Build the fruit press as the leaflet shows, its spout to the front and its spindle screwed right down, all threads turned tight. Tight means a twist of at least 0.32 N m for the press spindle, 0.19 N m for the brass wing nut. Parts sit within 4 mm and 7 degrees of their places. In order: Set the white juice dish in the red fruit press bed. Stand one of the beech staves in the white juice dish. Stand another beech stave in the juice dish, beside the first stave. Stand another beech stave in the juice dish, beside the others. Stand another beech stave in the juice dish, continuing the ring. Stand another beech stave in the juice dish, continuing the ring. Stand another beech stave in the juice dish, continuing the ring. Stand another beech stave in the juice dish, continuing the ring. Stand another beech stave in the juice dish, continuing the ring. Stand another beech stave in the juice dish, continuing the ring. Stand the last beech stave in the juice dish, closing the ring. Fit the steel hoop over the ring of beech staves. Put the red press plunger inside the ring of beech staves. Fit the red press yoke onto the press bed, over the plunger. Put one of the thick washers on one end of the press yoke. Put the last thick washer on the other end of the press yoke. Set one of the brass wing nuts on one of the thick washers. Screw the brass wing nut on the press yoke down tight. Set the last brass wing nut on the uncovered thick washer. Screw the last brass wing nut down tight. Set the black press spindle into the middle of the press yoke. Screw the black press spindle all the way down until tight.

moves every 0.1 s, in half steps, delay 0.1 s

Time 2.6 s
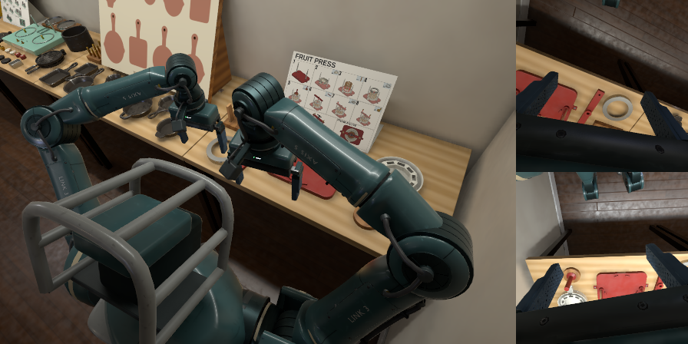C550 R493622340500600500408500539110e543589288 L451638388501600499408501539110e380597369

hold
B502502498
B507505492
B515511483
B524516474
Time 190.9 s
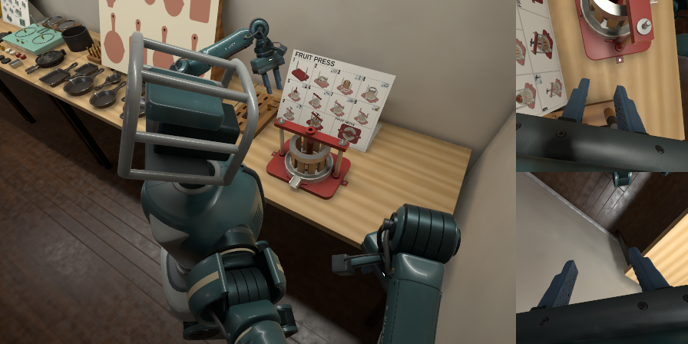C550 R541638291500600500471500596068e512611227 L500665491515596476414500449034e426637477

L482540600522514514500
L486552579519510509500
L489562561517508507500
L491568549513508506500
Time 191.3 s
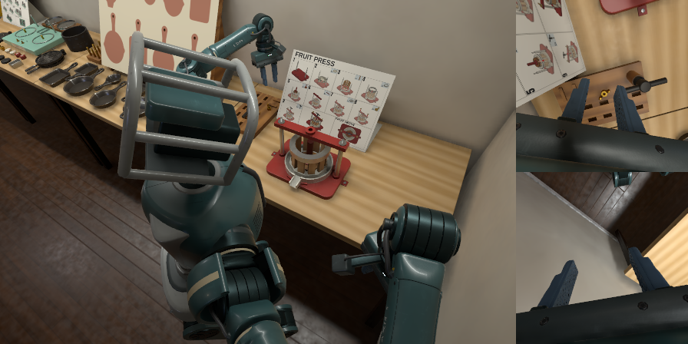C550 R541638291500600500471500596068e512611227 L497673507507599486411500455034e430637478

L495572540511506504500
L496576536509504504500
L494578533508504503500
L494576532508504501500
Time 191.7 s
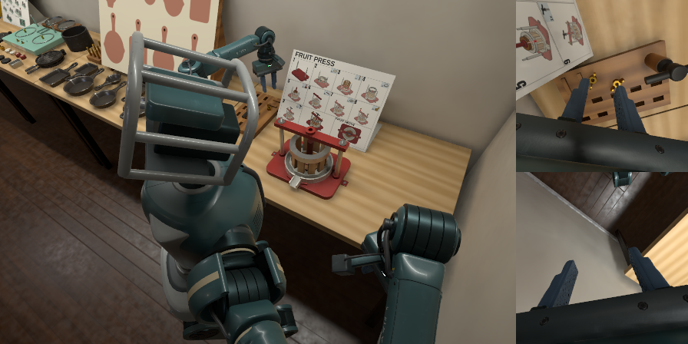C550 R541638291500600500471500596068e512611227 L496690516502600494409499459034e432638478

L494574532508504501500
L494570532508504503500
L497560526506504503500e517502505
L499544518506504501500e513500504
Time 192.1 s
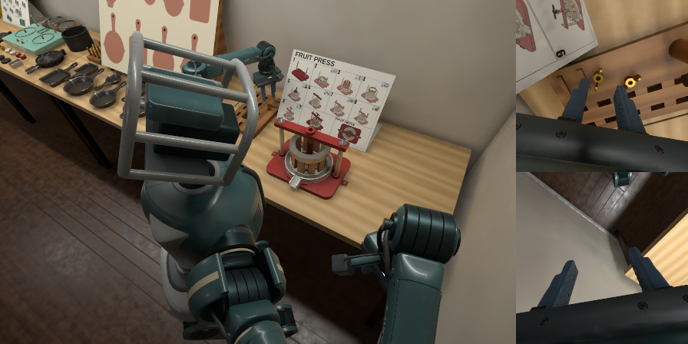C550 R541638292500600500471500596068e512611227 L495704522500600498408499461034e435640478

L498524510e506500503
hold
hold
hold
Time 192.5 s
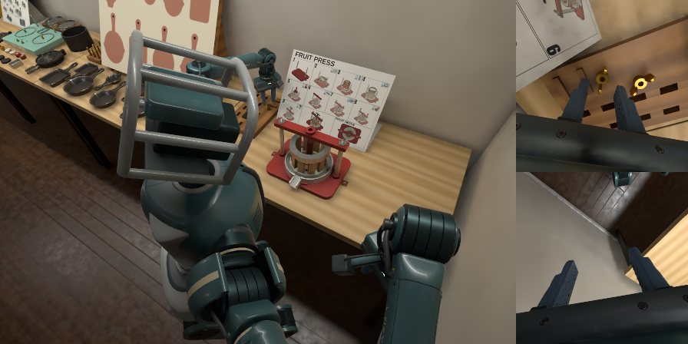C550 R541638291500600500471500596068e512611227 L494708523500600500407500462034e436640478

L500508500
L500520498
L500526498
L500526498
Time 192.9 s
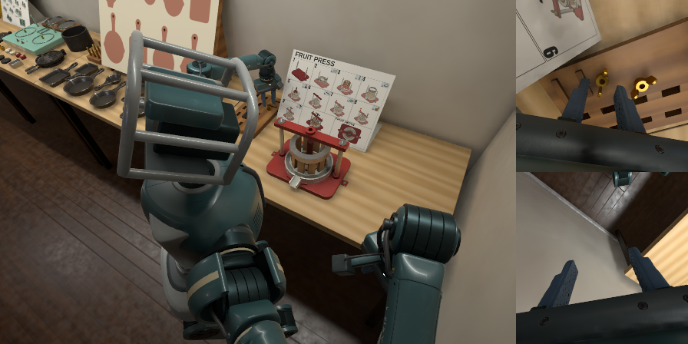C550 R541638291500600500471500596068e512611227 L494712523500600500407500462034e436640478

L500524498
L500522498500500500466
hold
L500504500
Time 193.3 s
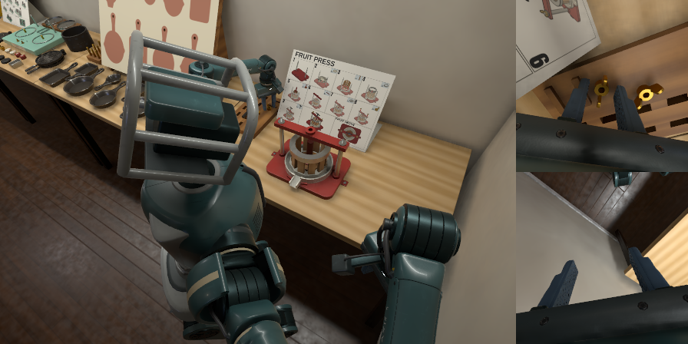C550 R541638291500600500471500596068e512611227 L495716523500600500407500462021e437641479

hold
hold
hold
L498500502
L498482502
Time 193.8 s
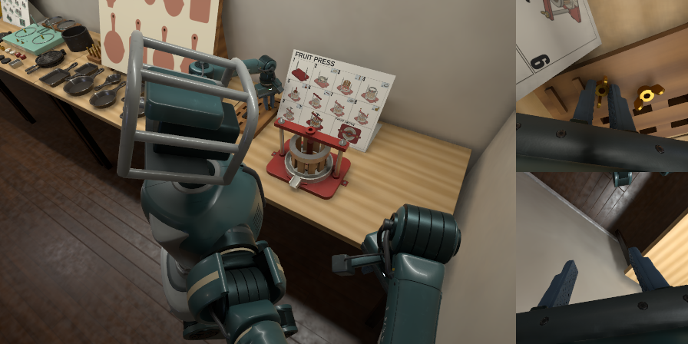C550 R541638291500600500471500596068e512611227 L495716523500600500407500462018e437641479

L503460496
L517446471
L532446445500502500500
L546448423500504500500
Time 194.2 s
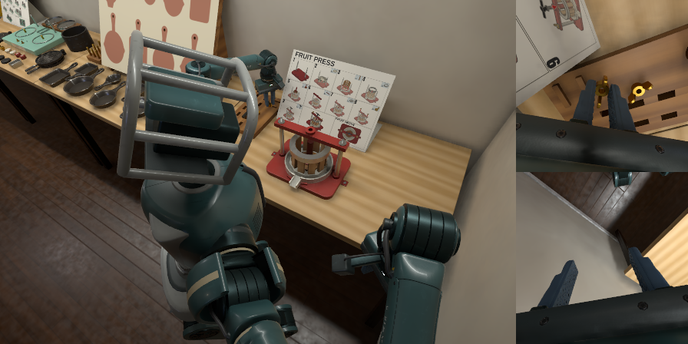C550 R541638292500600500471500596068e512611227 L498706517500600500407500463018e434639478

L553452410500504500500
L558452403498504500500
L558452405498506500500
Re498500500 L558452405e534490504
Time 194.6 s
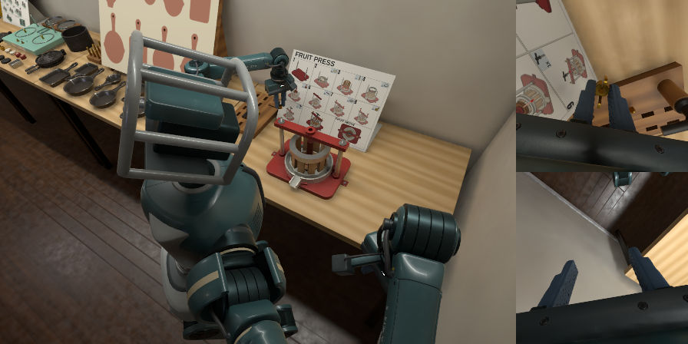C550 R541638292500600500471500596068e512611227 L511694495500600500406500467018e436639479

L558452403500506500500
L556452404500506500500
L556454404
L558452405498504500500
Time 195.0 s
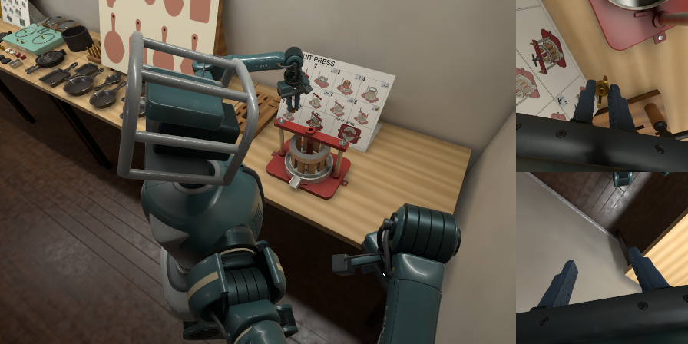C550 R541638292500600500471500596068e512611227 L521686477500600501405500469018e446636479

L555452406498506500500
L556450402500506500500e573478491
L556452404500506500500e578474485
L558452403500506500500e585472479
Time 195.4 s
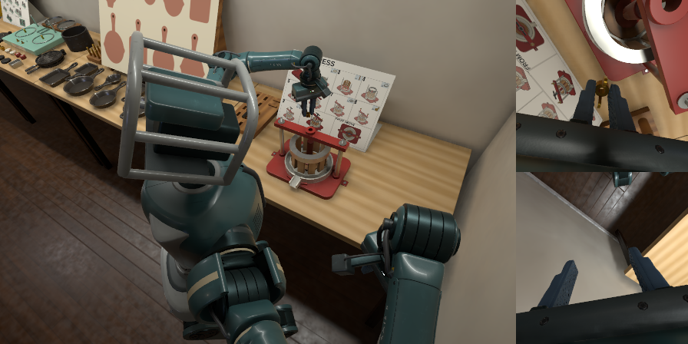C550 R541638292500600500471500596068e512611227 L533675457500600500404500474018e462632477

L557454407500504500500
L558452405498504500500
L555452406498506500500
L550456411
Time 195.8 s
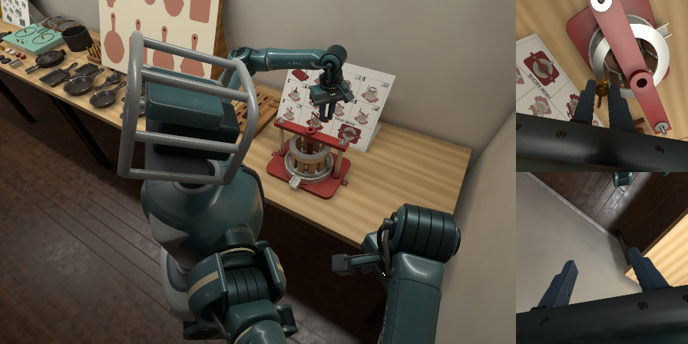C550 R541638291500600500471500596068e512611227 L545665437499600500403499477018e480627470

L547462421500504498500
L532482445
L518502469500502500500
L508508487
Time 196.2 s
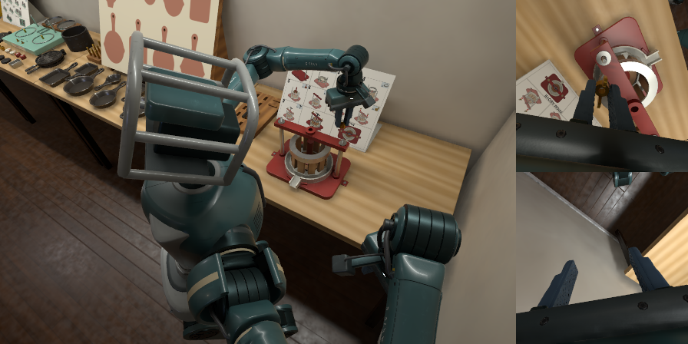C550 R541638291500600500471500596068e512611227 L552661425500600500402500479018e490624464

hold
hold
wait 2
L501510494
L502518486
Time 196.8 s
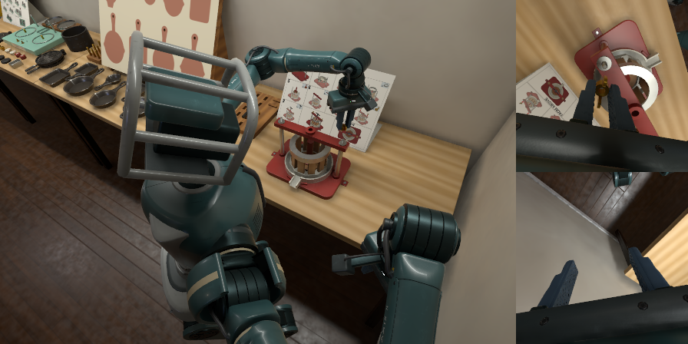C550 R541638291500600500471500596068e512611227 L552661424500600500402500479018e491624463

L503524482
L501522484500500498500e505500497
L500520486
L501516492
